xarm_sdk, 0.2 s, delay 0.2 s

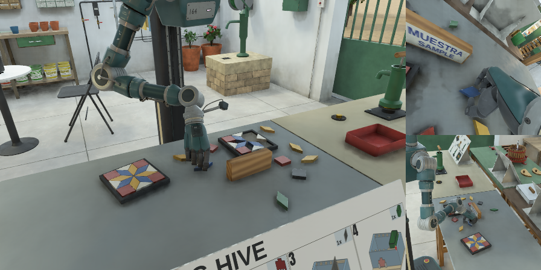R 360 -219 807, -1 -1 -100, 84 -54 0, 20, tips 17 23 106, 17 72 107, 6 44 74, -10 40 66, -21 39 60. Base. Camera 956 -732 1312, -68 59 -45, 67 75 -3
arm.set_servo_cartesian([359.9, -218.5, 807.0, -179.9, 0.5, 57.5])
arm.set_gripper_position(178)
arm.move_thumb(16.6, 22.6, 106.4)
arm.move_index(16.8, 71.6, 107.3)
arm.move_middle(6.3, 43.8, 74.5)
arm.move_ring(-10.1, 40.3, 66.1)
arm.move_little(-21.5, 39.1, 59.8)
base.move(0.0, 0.0, 0.0)

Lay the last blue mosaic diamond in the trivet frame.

arm.set_servo_cartesian([360.0, -217.7, 801.2, -179.9, 0.1, 57.6])
arm.set_gripper_position(108)
arm.move_thumb(17.5, 26.2, 106.4)
arm.move_index(17.4, 63.6, 108.3)
arm.move_middle(6.3, 43.8, 74.8)
arm.move_ring(-10.0, 40.4, 66.5)
arm.move_little(-21.3, 39.1, 59.8)
base.move(0.0, -0.1, 0.0)
